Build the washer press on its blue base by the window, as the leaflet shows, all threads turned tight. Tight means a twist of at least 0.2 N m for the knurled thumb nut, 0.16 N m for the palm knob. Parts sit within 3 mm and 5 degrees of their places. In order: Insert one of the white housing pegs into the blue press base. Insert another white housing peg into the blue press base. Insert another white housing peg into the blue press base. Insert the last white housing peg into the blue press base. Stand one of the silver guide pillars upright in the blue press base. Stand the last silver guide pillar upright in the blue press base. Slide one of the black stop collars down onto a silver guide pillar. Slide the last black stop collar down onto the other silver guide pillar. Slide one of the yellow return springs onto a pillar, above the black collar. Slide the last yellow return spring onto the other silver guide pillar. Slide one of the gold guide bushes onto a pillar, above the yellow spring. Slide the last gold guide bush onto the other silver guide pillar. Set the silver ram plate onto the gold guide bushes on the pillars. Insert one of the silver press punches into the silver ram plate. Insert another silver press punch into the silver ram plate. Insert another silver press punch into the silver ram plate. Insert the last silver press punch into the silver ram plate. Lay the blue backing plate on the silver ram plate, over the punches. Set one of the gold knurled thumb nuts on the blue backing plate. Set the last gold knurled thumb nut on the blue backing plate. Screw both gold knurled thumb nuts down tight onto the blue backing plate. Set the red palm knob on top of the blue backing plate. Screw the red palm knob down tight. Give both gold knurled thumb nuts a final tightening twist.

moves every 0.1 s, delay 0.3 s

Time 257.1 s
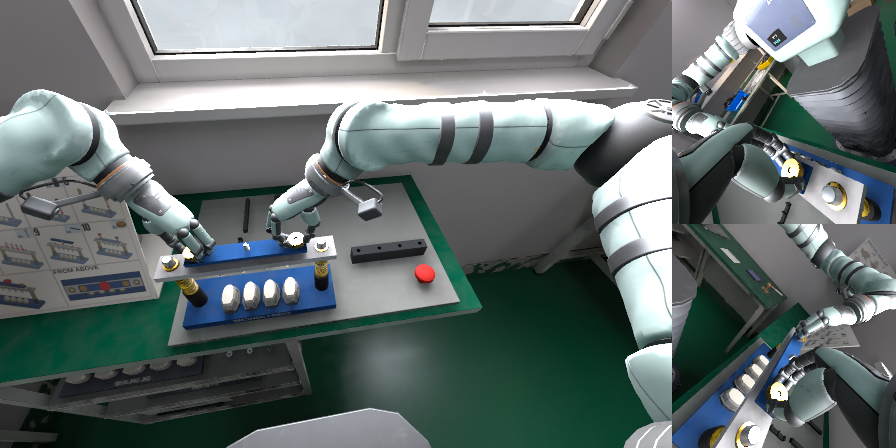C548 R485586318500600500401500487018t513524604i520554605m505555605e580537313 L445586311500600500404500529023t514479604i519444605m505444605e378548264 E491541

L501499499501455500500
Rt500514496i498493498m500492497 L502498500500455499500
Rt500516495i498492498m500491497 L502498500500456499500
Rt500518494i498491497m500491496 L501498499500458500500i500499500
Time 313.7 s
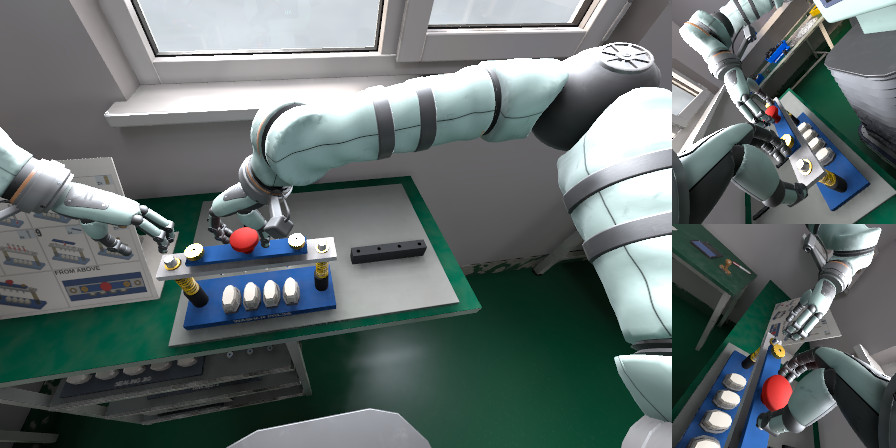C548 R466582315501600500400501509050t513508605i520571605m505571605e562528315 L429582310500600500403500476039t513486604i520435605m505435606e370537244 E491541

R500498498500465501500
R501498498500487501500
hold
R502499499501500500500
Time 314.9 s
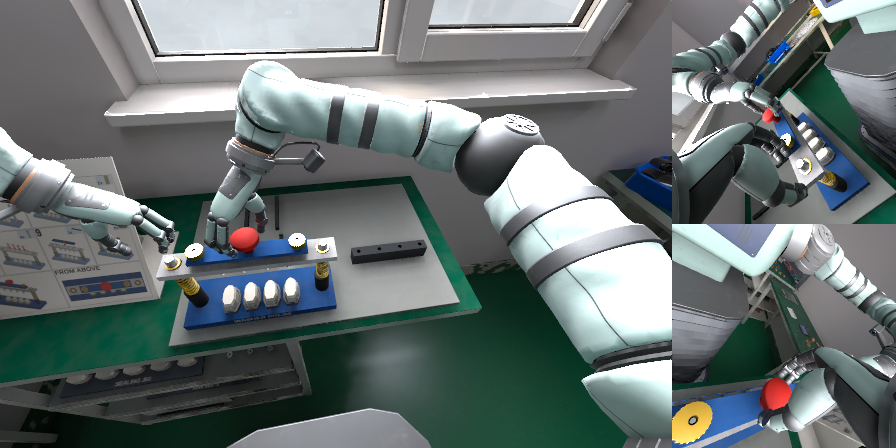C548 R466582315500600499435499424043t513511605i520567605m505567606e550544317 L429582309500600500403500476039t513486604i520435605m505435606e370537244 E491541

R500499500501532500500t501507499i500498500m500495499
R501499500501546500500t501510498i500496499m500494498
R501499499500552500500t501508499
R500499498500554501500t501508498i499496499
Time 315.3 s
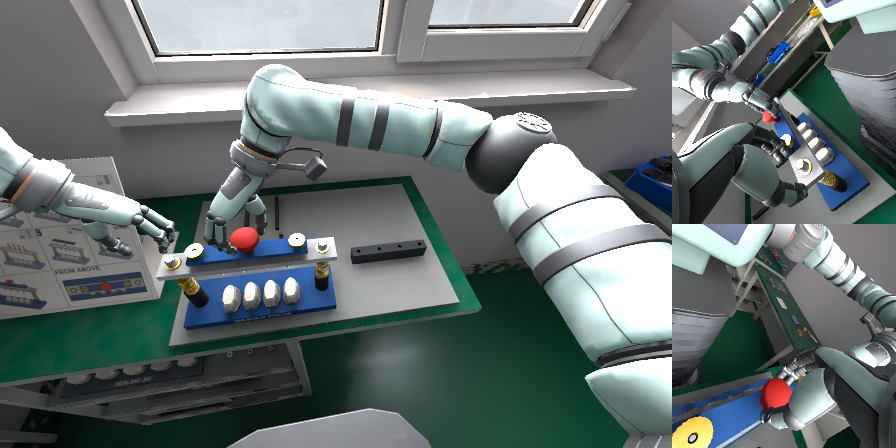C548 R466582315500600499422499437038t512514605i520563605m506565606e553543317 L429582310500600500403500476039t513486604i520435605m505435606e370537244 E491541

R500498498500554501500t501510498i499496499m499493498
R500498499500554500500t501511498i499495499
R500498500501555500500
R501498500501555500500m500493499e459463481
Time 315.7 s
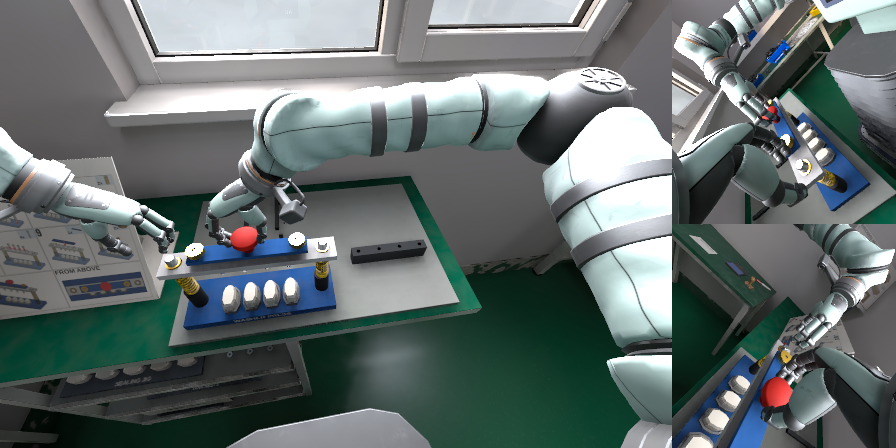C548 R465582315500600500400500508036t513515604i520563605m506565605e561529315 L429582310500600500403500476039t513486604i520435605m505435606e370537244 E491541

R501498499501554500500
R500498499501555500500
R500498499501555499500
R501498499501552499500
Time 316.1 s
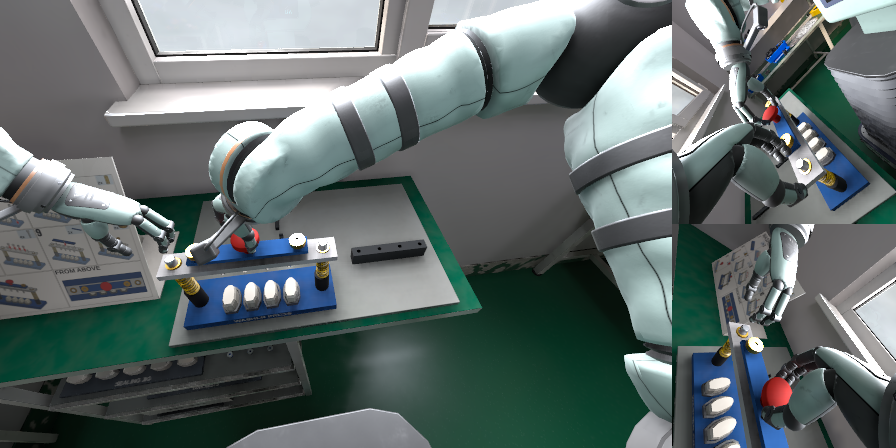C548 R465582315500600499438500579036t513516604i520563605m505565605e549511308 L429582310500600500403500476039t513486604i520435605m505435606e370537244 E491541

R501498498501534499500
hold
R502498499
Rt501506499i499497500m500495499
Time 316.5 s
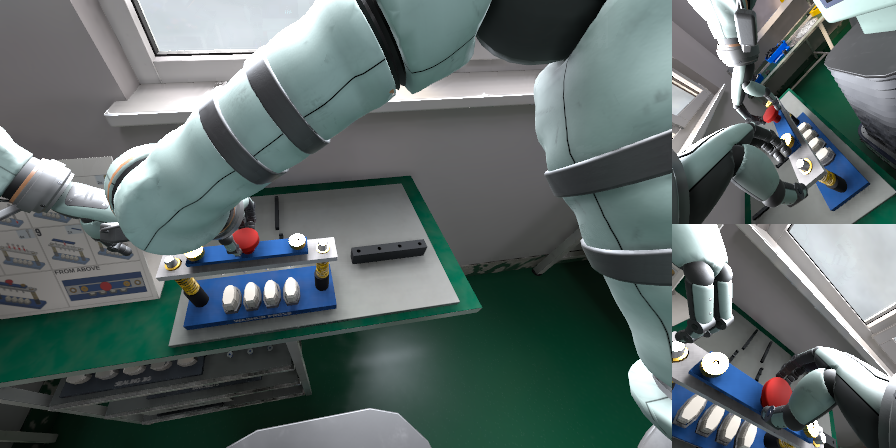C548 R465582315499600500515500599036t513515604i520563605m505565605e526500294 L430581310500600500403500476039t513486604i520435605m505435606e370537244 E491541

hold
Rt500505499i500498500m500496499
R501498498500499500500t500502500i500499500m500498500
R501498499500497500500t501500500i500500499m500501500
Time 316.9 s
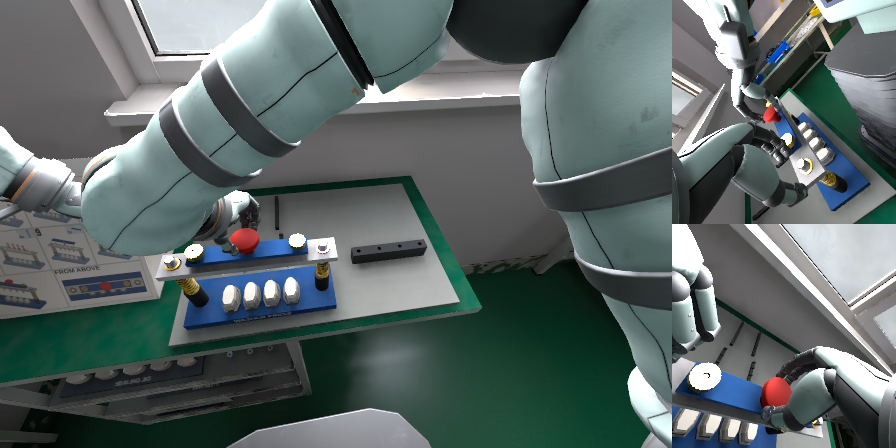C548 R465582315500600500525500597036t513515604i520563605m505565605e523500292 L430581310500600500403500476039t513486604i520435605m505435606e370537244 E491541

R502498499500494500500t500499500i500501500m500501500
R502498499500489500500t500499500i500502500m500502500
R503499498500473500500t499498500i500502500m500502500
R503499497500455500500t500495500i500505500m500505500
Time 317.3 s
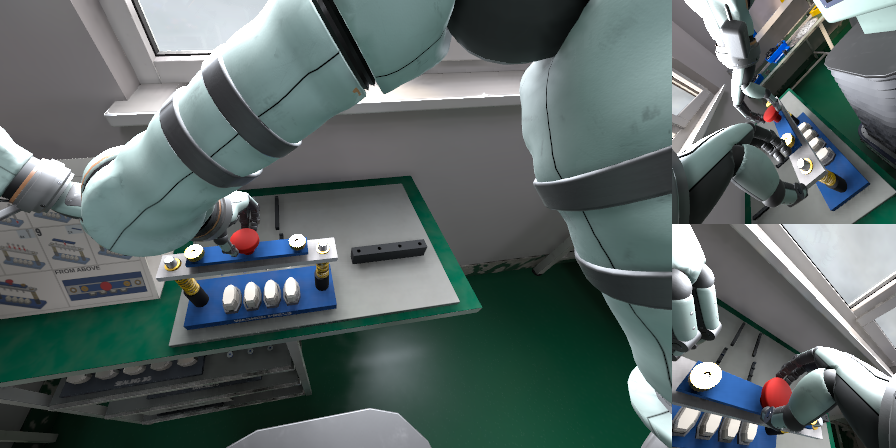C548 R465582315500600500523499597038t513514604i520563605m505566605e524500292 L430581310500600500403500476039t513486604i520435605m505435606e370537244 E491541

R503499497499446501500t500495500i500505500m500505500
R504499499499443501500i500504500
R504499500500443500500i500502500m500500499
R503499500500444500500m500499500
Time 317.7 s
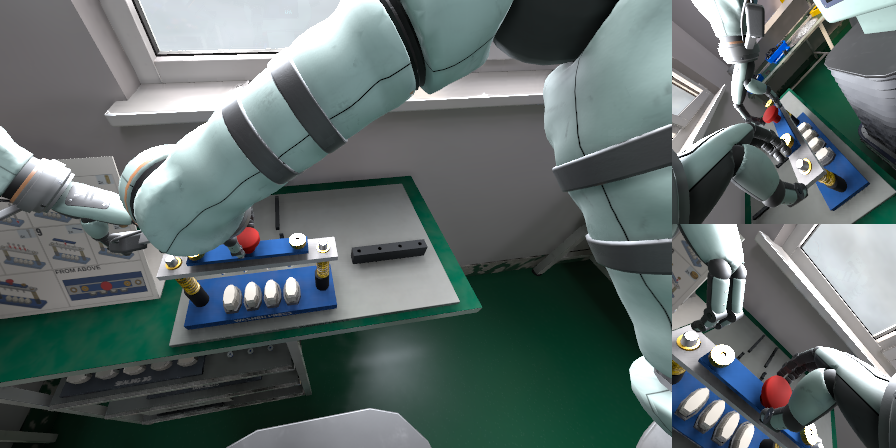C548 R465582315501600501482499598044t513512604i520567605m505569606e535503300 L430581310500600500403500476039t513486604i520435605m505435606e371537244 E491541

R502499500499446501500
R501499500499448501500m500499500e520549514
R501499501499447501500
R502499501499445500500
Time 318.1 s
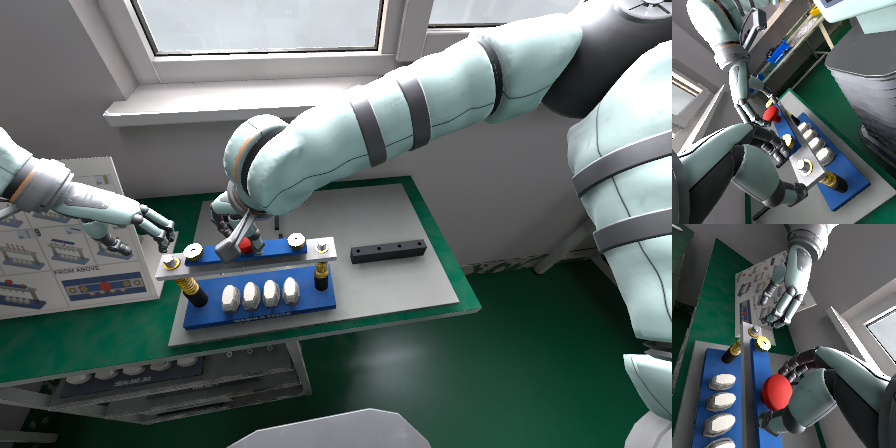C548 R466582314501600500413501550050t513509604i520571605m505571605e557518312 L429581309500600500403500476039t513486604i520435605m505435606e370537243 E491541

R501498500499444501500
R500499499499444501500
R499499499500460501500
R500498498501483500500
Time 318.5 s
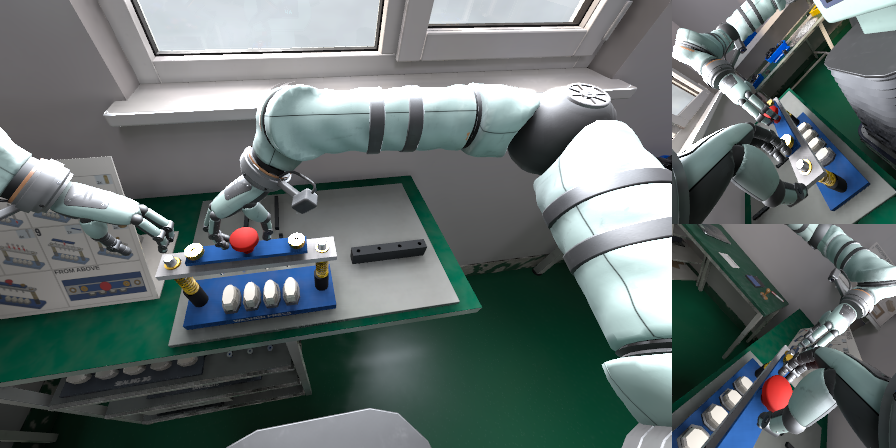C548 R466582315501600500404501471050t513508604i520571605m505571605e560537317 L429581309500600500403500476039t513486604i520435605m505435606e370537243 E491541

R502498498501496500500
hold
Rt500502500i500498500m500499500
R501499499500501499500t500506500i500494500m500495500
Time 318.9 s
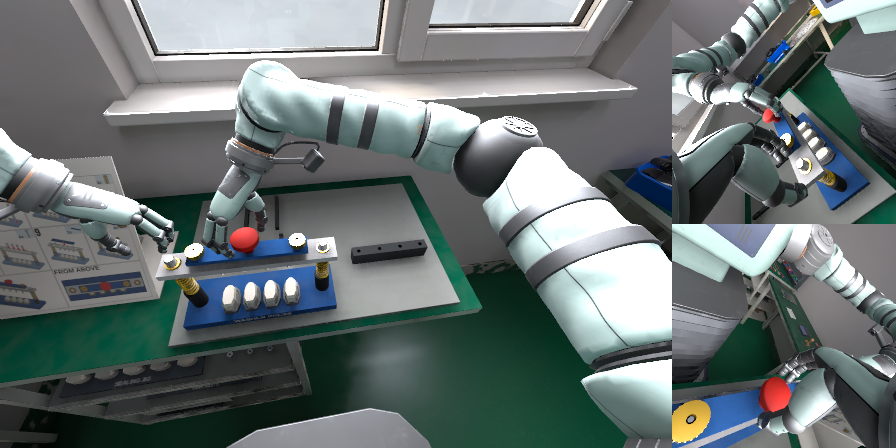C548 R466582315500600499436499423050t513508604i520571605m505571605e549544317 L429581309500600500403500476039t513486604i520435605m505435606e370537243 E491541

R500499499500502499500
R500499499500504500500t500505500i500495500m500495500
R501498499500506501500t500501500i500500501m500499500
R502498499500510501500t500504500i500499500m500499500
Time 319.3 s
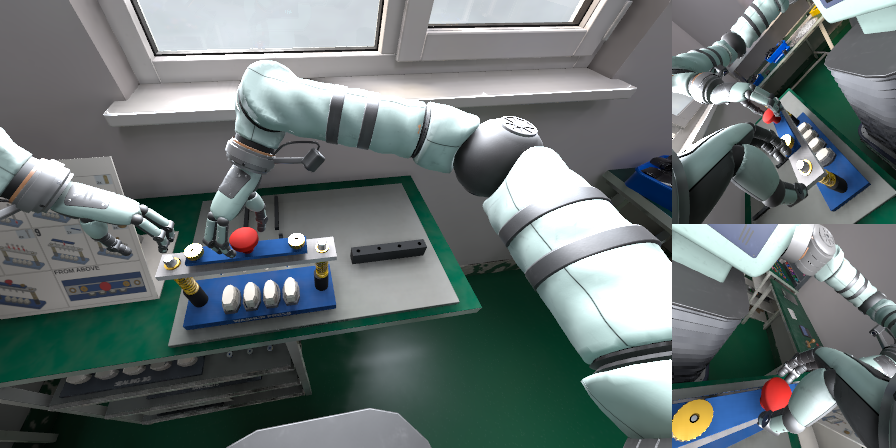C548 R466582315500600499436499424046t513510604i520569605m505569605e549544317 L429581309500600500403500476039t513486604i520435605m505435606e370537243 E491541

R502499499500515500500t500510499i499496500m500496499
R501499499501529499500t501513498i499494499m500494499
R501499499501544500500
R501499499500552501500t501513498i500493499m500492499
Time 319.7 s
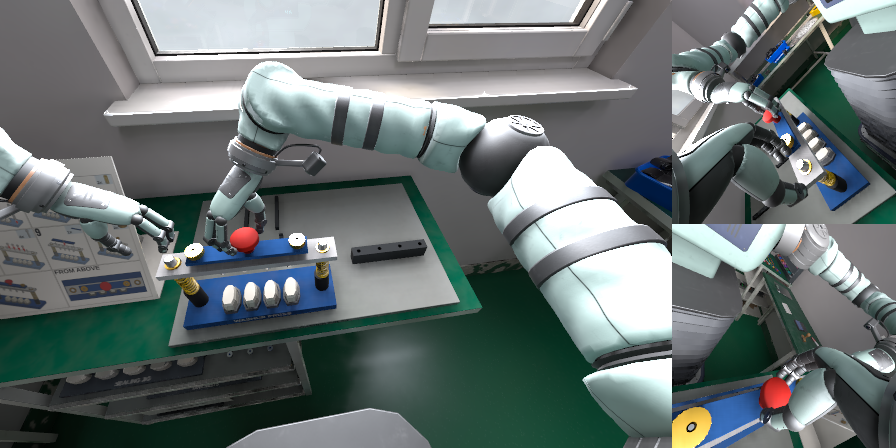C548 R466582315499600499428499430040t513514604i520566606m505566605e551544317 L429581309500600500403500476039t513486604i520435605m505435606e370537243 E491541

R501499499500554501500m500491498e512454492
R501499499500554500500
R501499499500553500500t501511498m499492498
R501499499500554500500t502510498i499494499m499493498
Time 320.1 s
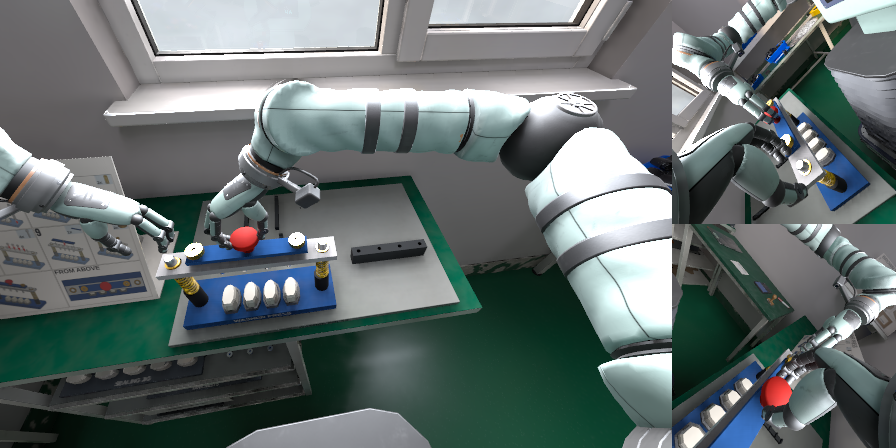C548 R466582315500600500401500483036t512516604i520564605m506565605e561536316 L429581309500600500403500476039t513486604i520435605m505435606e370537244 E491541

R502499500500555500500t502508499i499495500m499494499
R502499500501555500500
R502499499501554499500t500508499i499495499
R502499500501554499500m500494499
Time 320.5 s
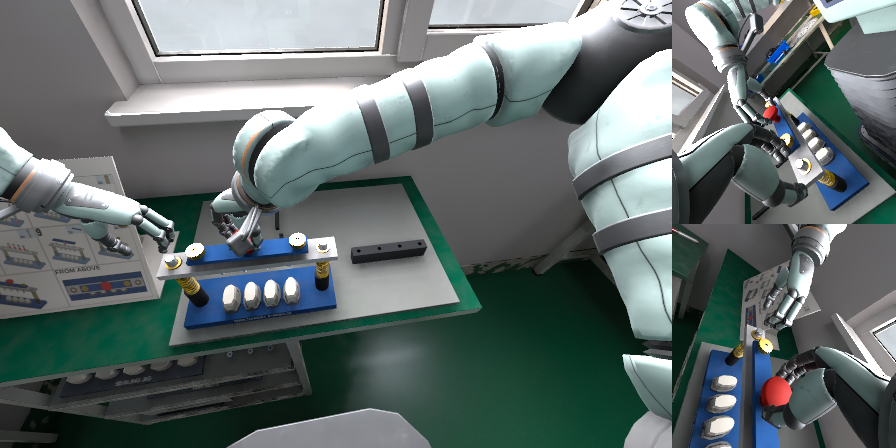C548 R465582315500600499421500561036t512516604i521563605m505565605e555516311 L429582310500600500403500476039t513486604i520435605m505435606e370537244 E491541

R502499500501554499500t500507499i499496499m500495499
R501498499501538499500t500508499
R501498498501516499500t500509498
Rt500507499i499497500m500496499
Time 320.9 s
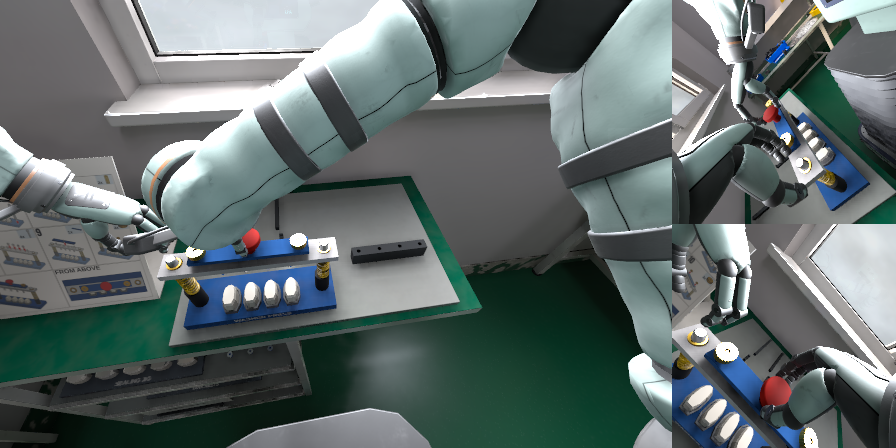C548 R466582315499600500492500600036t514515605i520563605m505565605e534502300 L430581310500600500403500476039t513486604i520435605m505435606e370537244 E491541

hold
Rt500508499
Rt500510498i500496499m500495499
Rt500509498
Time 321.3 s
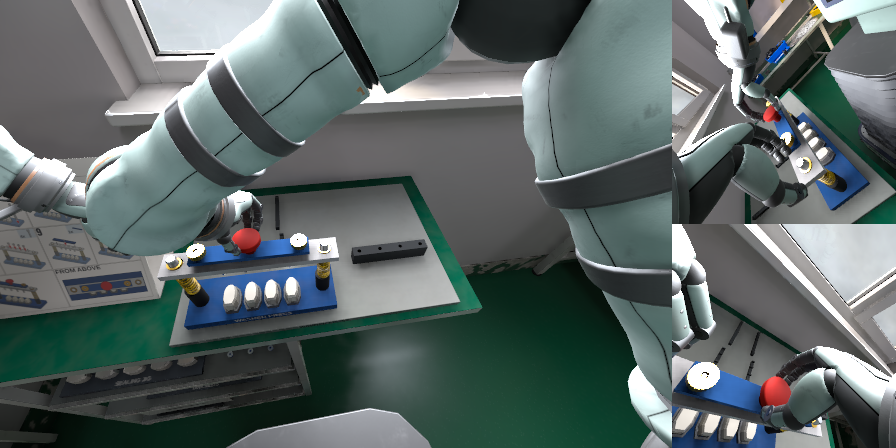C548 R466582315500600501526499597036t513515604i520563605m505564605e524500293 L430582310500600500403500476039t513486604i520435605m505435606e371537244 E491541

R502499499500499500500t500504500i500498500m500498500
R502499499500497500500t500499500i499500500m500501500
R502499499500494500500t500499500i499501500
R502499499500492500500t499498500i500502500m500502500
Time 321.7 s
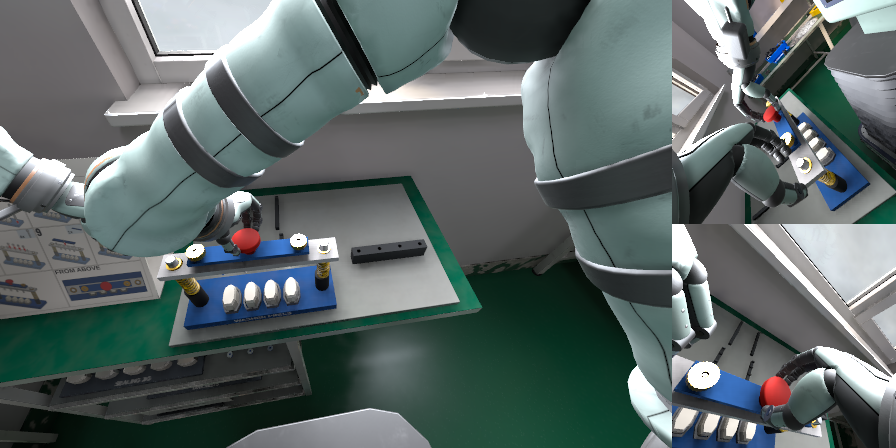C548 R465582315500600501526499597036t514515604i520563605m506564605e524500293 L430581310500600500403500476039t513486604i520435605m505435606e370537244 E491541

R502499499500477500500t499498500i500503500m500502500
R502499498499458500500t499496500i500504500m500504500
R503498498499449501500t500495500i500505500m500505500
R503498498500446501500t499496500i500505500m500504500
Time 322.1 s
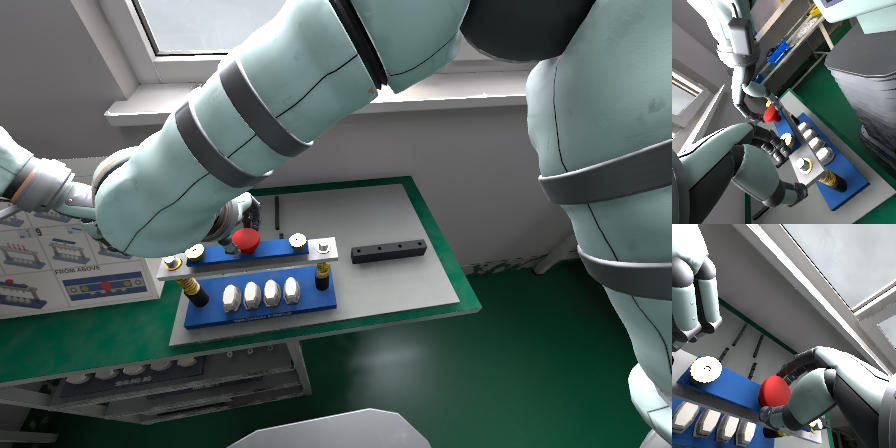C548 R466582315501600501518499598040t514513604i520565605m506566605e526500294 L430581310500600500403500476039t513486604i520435605m505435606e370537244 E491541

R503499498500446501500i500502500m500502500
R502499499499446500500m500499500
R502499500499446500500i500499500m500499500
R501499500499447501500
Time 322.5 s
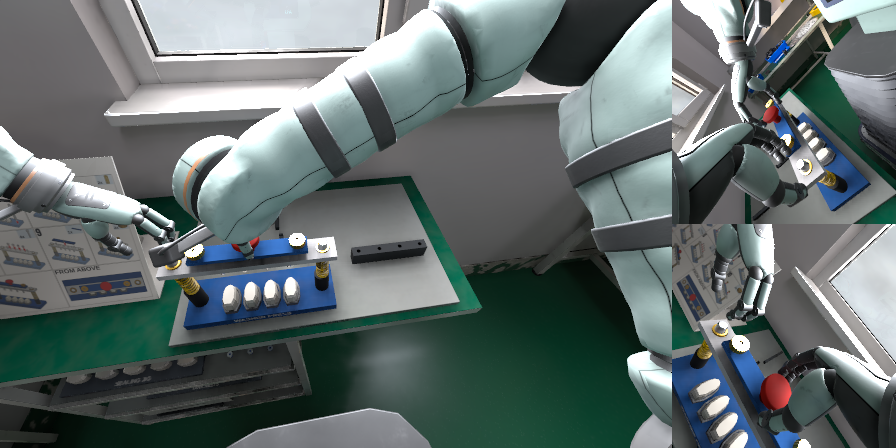C548 R466582314500600500448500585050t513509605i520571605m506571605e546509307 L430581310500600500403500476039t513486604i520435605m505435606e370537244 E491541

R501499500499448501500i500499500
R501498500500446501500
R501498500500445501500
R501499499499445501500
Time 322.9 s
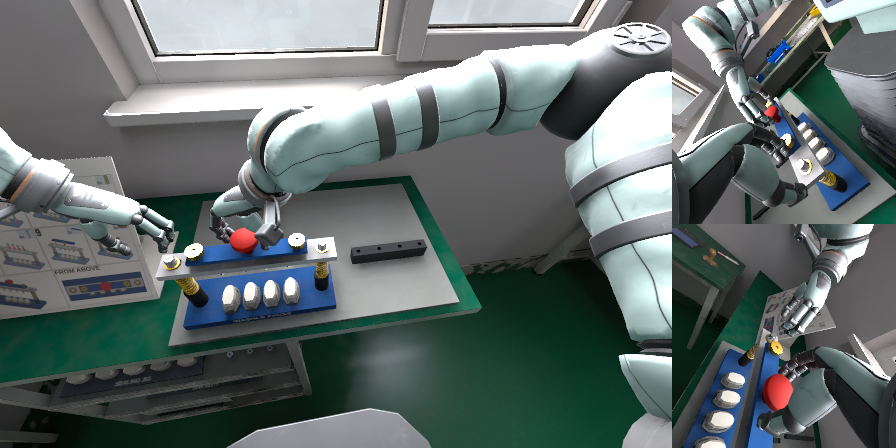C548 R466582314501600500402501520051t513508605i520571605m506571605e561525314 L429581309500600500403500476039t513486604i520435605m505435606e370537243 E491541

R500499498499459501500
R500499498500482500500
hold
hold
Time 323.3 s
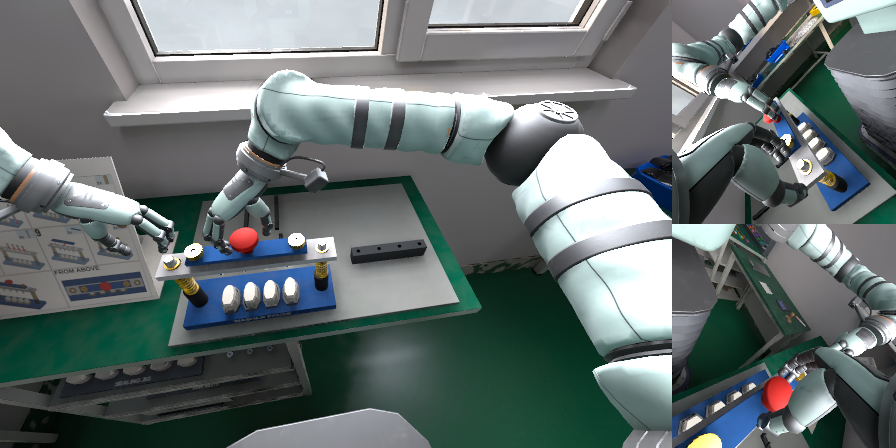C548 R466582315500600499419499441051t513508605i520571605m506571605e555542317 L429581309500600500403500476039t513486604i520435605m505435606e370537243 E491541

hold
R501499500500501500500t500505500i500495500m500495500
R501499500500502500500
R501499499501504500500t500505500i500495500m500495500
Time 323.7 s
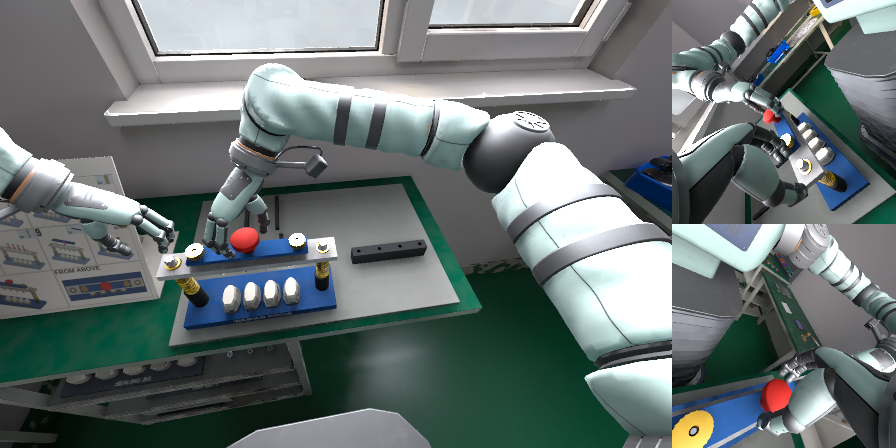C548 R466582314500600499429499429050t513508605i520571605m506571605e552543317 L429581309500600500403500476039t513486604i520435605m505435606e370537244 E491541

R501498498501507500500t500504500i500495500m500495500
R502498499500512500500t500501500i500499500m500499500
R502499500500519500500t500503500i500499500m500498500
R501499500500532500500t500507499i500498500m500496499
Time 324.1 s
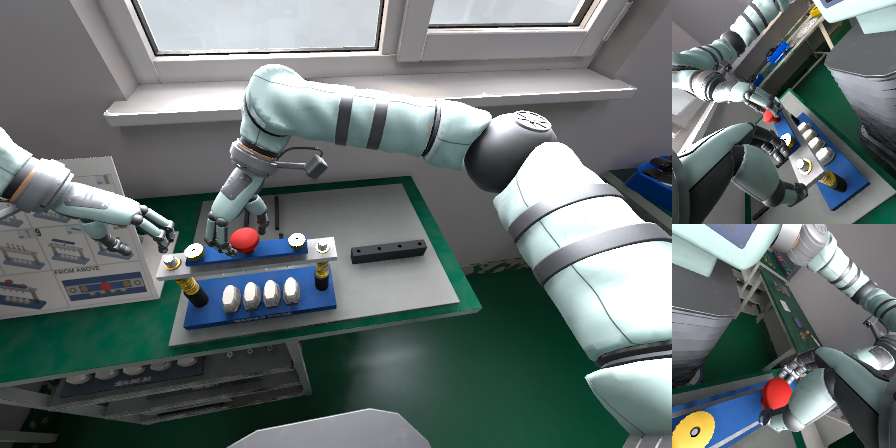C548 R466582315500600500427500432042t513512605i520566605m506567605e552543317 L429581309500600500403500476039t513486604i520435605m505435606e370537243 E491541

R501499500500545500500t501512498i499495499m499493498e522469496
R501498499501551501500
R501498498501552501500t501511498i500494499m499490498
R501498498500553500500t501510498
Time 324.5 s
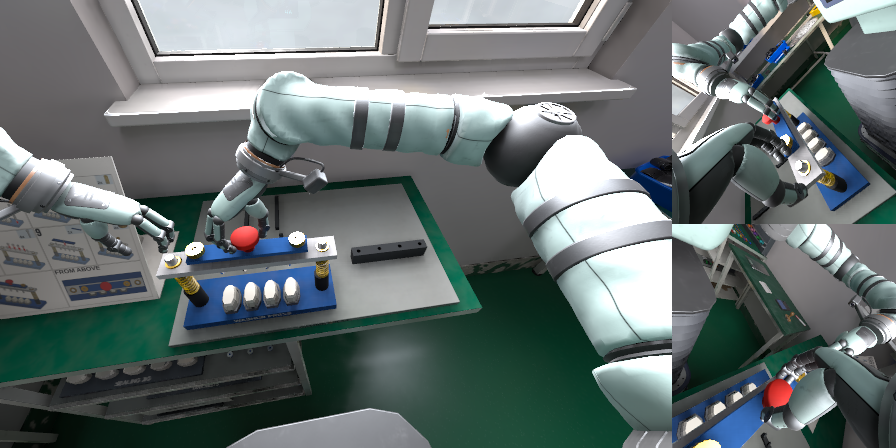C548 R466582315500600500409500458037t513515604i520563605m506566606e558539317 L429581309500600500403500476039t513486604i520435605m505435606e370537244 E491541

R501498499500553500500t501508498i500496499m500491498
R501499500501552501500t501507499i499498500m500492499
R502499500501553501500t500505500m500493499
R502498500501553500500i499499500
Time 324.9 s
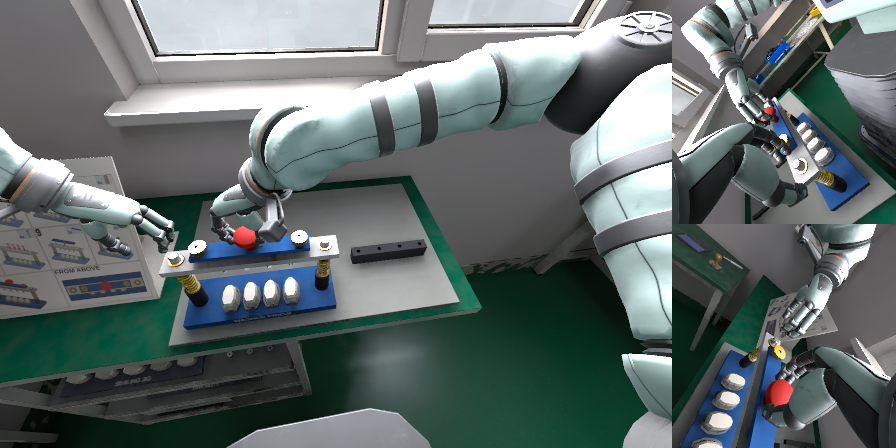C548 R466582314500600500406501535033t513517604i520560605m505566605e559518312 L429581309500600500403500476039t513486604i520435605m505435606e370537244 E491541

R502499499501553499500t499504500m500494499
R502499499501553499500t499502500i500499500
R503499499501549499500t498501499m499495499
R503499498501531499500t498501499i500500499m499496499
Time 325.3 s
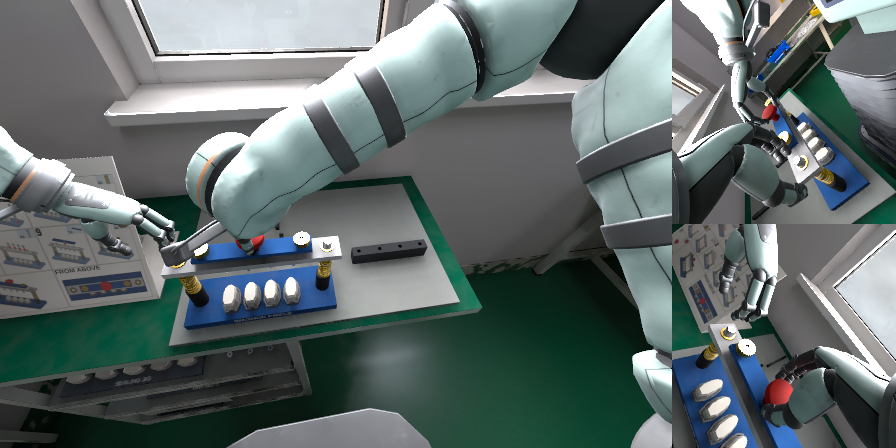C548 R466582315499600500460500591034t514517604i520561605m506566606e542504303 L430582310500600500403500476039t513486604i520435605m505435606e370537244 E491541

Ri500501500
R503498500500502500500t499505499i500501500
Rt499509499i500497500m500495499
Rt499514498i499494499m500493499
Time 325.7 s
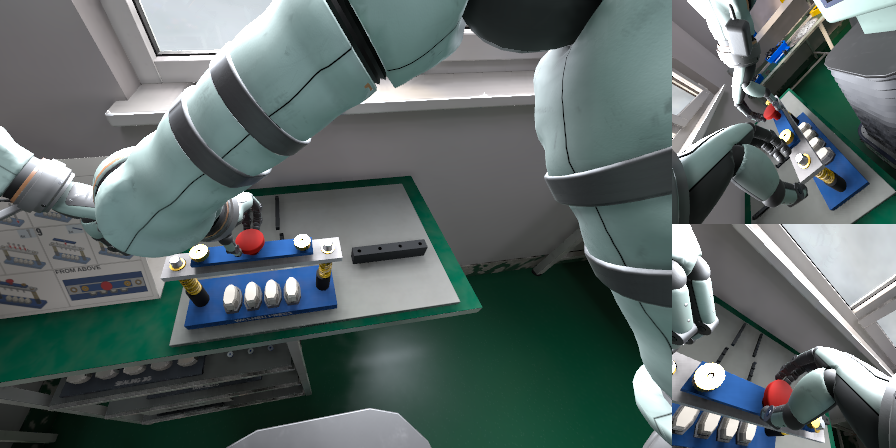C548 R466582315500600501525499597036t513514604i520561605m506565605e524498291 L430582310500600500403500476039t513486604i520435605m505435606e371537244 E491541

hold
R502499498500499500500t499510499i500497500m500495499
R502499499500497500500t500503500i500499500m500498500
R502499499500495500500t500499500i500501500m500501500
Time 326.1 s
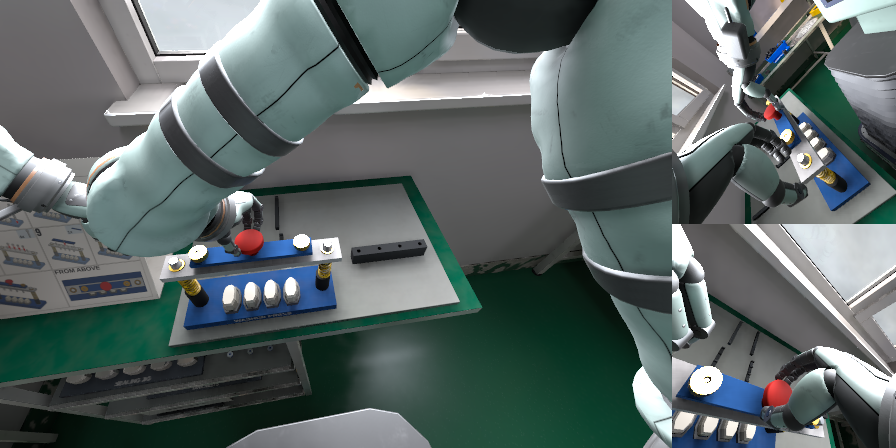C548 R466582315500600501527499596035t513515604i520560605m506564605e523498291 L430581310500600500403500476039t513486604i520435605m505435606e370537244 E491541

R503499499500493500500t500498500i500502500
R503499499500489499500t499498500i500503500m500502500
R502499499500471499500t499498500i500503500m500503500
R502499498499453500500t499495500i500508500m500506500
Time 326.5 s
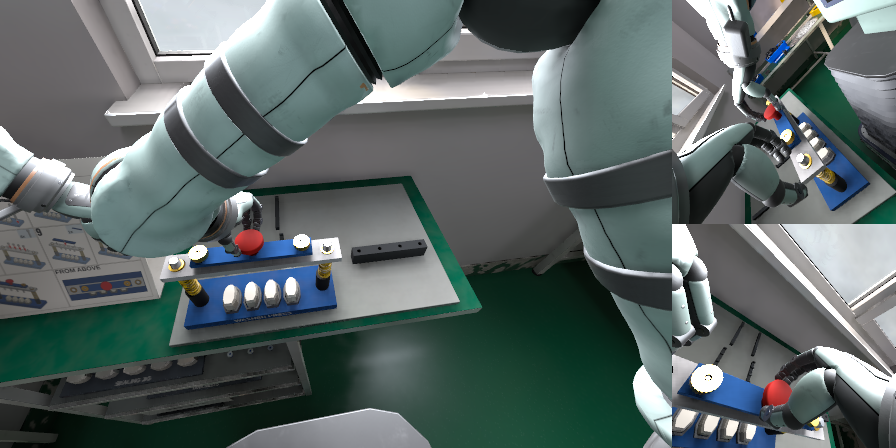C548 R466582315500600501523499597036t514514605i520561605m506565606e524498291 L430581310500600500403500476039t513486604i520435605m505435606e370537244 E491541

R503499498499446501500t499495500i500508500m500504500
R503498499500444501500t499497500i500507500
R503498499500444500500
R502499499500444500500i499500500m499500500
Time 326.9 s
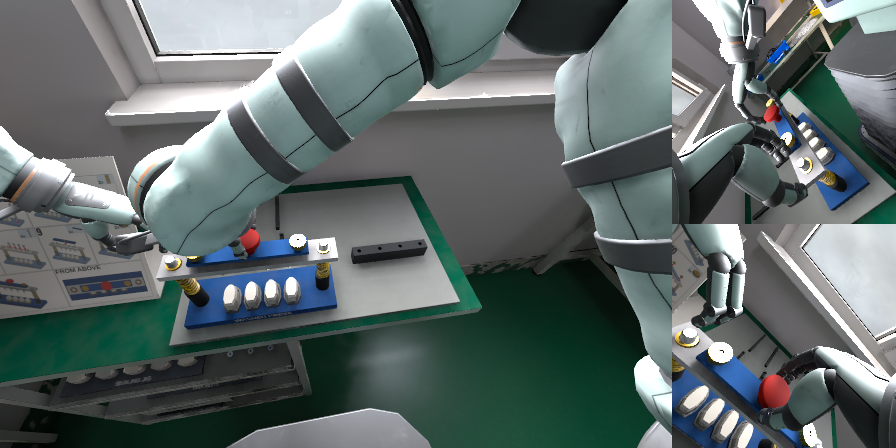C548 R466582315501600500480500598044t514511605i520566605m506568606e536501300 L430581310500600500403500476039t513486604i520435605m505435606e371537244 E491541

R501499499500446501500i500498500e533541517
R501498500499448501500i500498500e522551516
R502499501499447501500
R502499501499445501500m500499499
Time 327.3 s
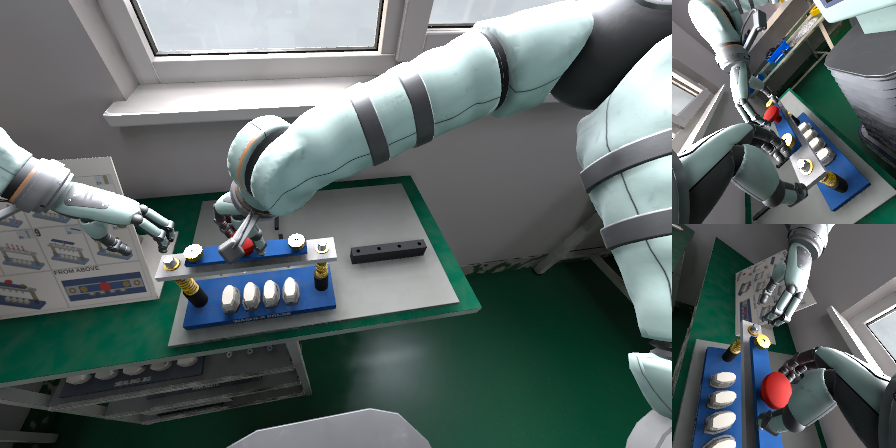C548 R466582314501600500413501550052t513508605i520573605m506571606e557515311 L429581309500600500403500476039t513486604i520435605m505435606e370537243 E491541

R501499500500444501500
R500499498500445501500
R500498498500463501500m501500500
R500498498500486500500
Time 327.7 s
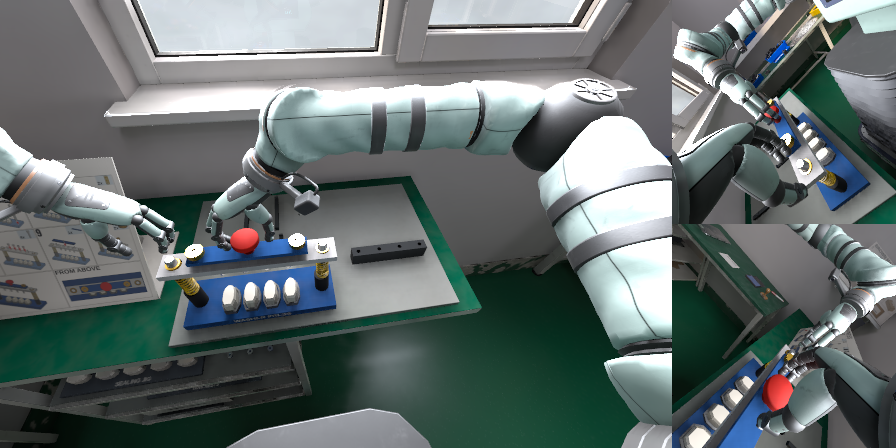C548 R467582315501600500404500471051t513508605i520571605m505571605e560536317 L429582310500600500403500476039t513486604i520435605m505435606e370537244 E491541

hold
hold
R500499500i500498500m500499500
R497499500500503500500t500506500i500495500m500495500
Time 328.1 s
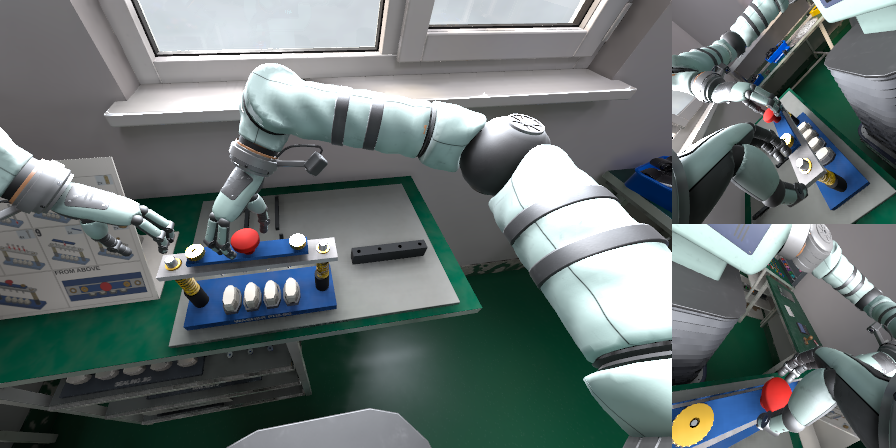C548 R467582315500600499433499426051t513508605i520571605m506571605e551544317 L429582309500600500403500476039t513486604i520435605m505435606e370537243 E491541

R497499499500517500500t500510500i500495500
R500499499501533500500t500504500i500495500m500495500
R502498499501540500500t500499499i500495500m500495500
R502498498500541501500i500495500m500495500e522473497
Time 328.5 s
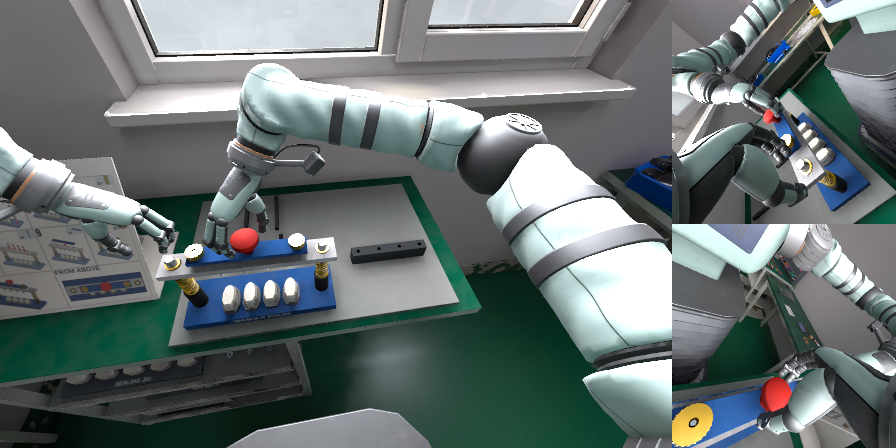C548 R466582315500600499432499427048t513509605i520569605m506569605e550544317 L429582310500600500403500476039t513486604i520435605m505435606e370537244 E491541

R501498499500540501500t501511498m499496499
R501498500500537501500t502523495i499491498m499491497
R501498500500523501500t503532491i498487496m499487495
Rt502528492m500486495
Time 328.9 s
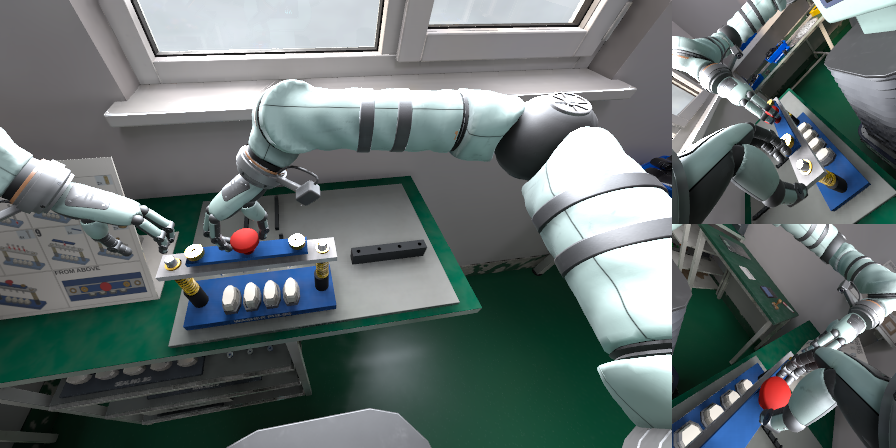C548 R465582315500600500403500475040t512511604i520563605m506564605e560536316 L429581309500600500403500476039t513486604i520435605m505435606e370537243 E491541

R502498500500502500500t502522495i499489498m500486496
Rt501517496i499492498m500488497
Rt501516497i499493499m499490498
R501498498500503500500t501512498i499495499m500493498
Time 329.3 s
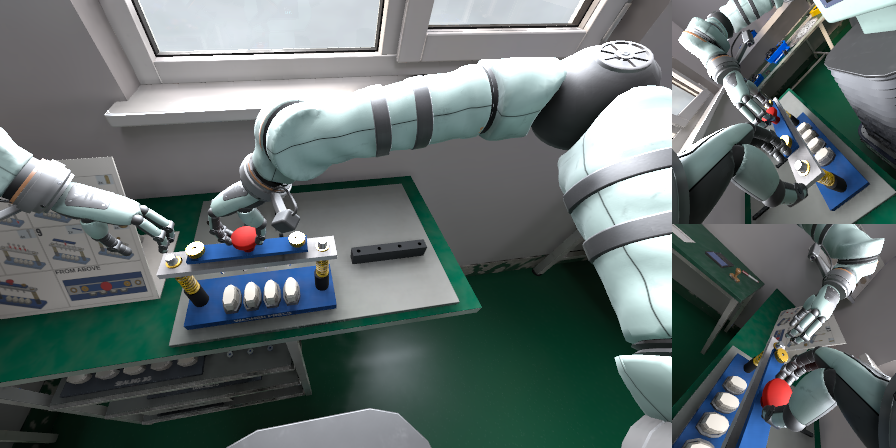C548 R465582315499600500401499510034t513516604i520561605m505564605e561526315 L429582310500600500403500476039t513486604i520435605m505435606e370537244 E491541

R501499499500519500500t501511498m500492498
R501499499500533500500t501510499i499496499
R502498499500525500500
Rt501513498i499494499m499491498
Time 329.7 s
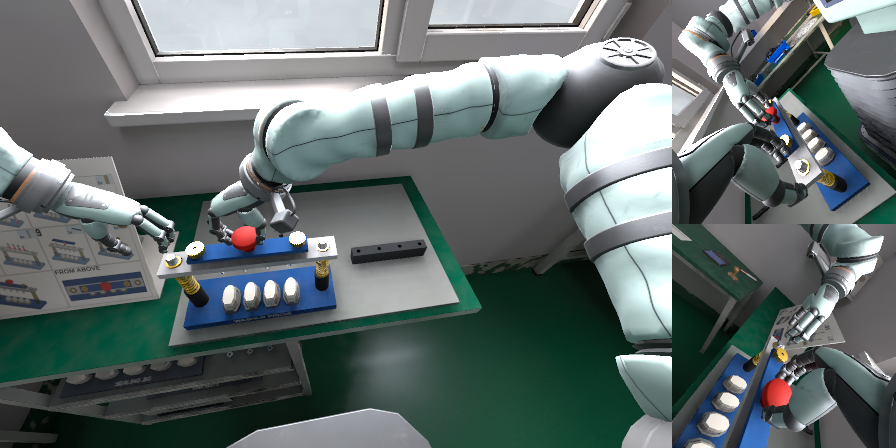C548 R465582315499600500401499513035t512515604i520561605m505564605e561525314 L429582310500600500403500476039t513486604i520435605m505435606e370537244 E491541

Rt501514498
Rt502516497i499493499m499490497
Rt502517497i499492499m500489497
Rt502517496
